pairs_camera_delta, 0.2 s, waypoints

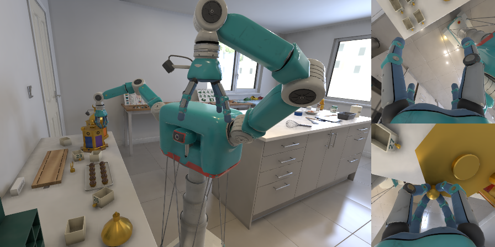R -613 19 1354, -4 96 28, 4 -28 96, 19, tips 0 -16 122, 16 0 123, 0 16 123, -16 0 123. L 42 -28 461, -4 96 27, -71 -22 67, 126, tips 0 73 123, 73 0 123, 0 -73 123, -73 0 123. Base. Camera 577, 4 -96 -27

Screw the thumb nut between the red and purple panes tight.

R: position x=+0 y=-1 z=-1 rotation rx=-1.1 ry=+25.5 rz=+7.0 grip=-15 thumb thumb_x=+0 thumb_y=+14 thumb_z=-9 index index_x=-24 index_y=+0 index_z=-14 middle middle_x=+0 middle_y=-22 middle_z=-12 ring ring_x=+22 ring_y=+0 ring_z=-13 | L: position x=+0 y=+0 z=+0 rotation rx=-0.2 ry=+0.2 rz=+0.0 | base forward=+0 left=+0 turn_left=+0.0
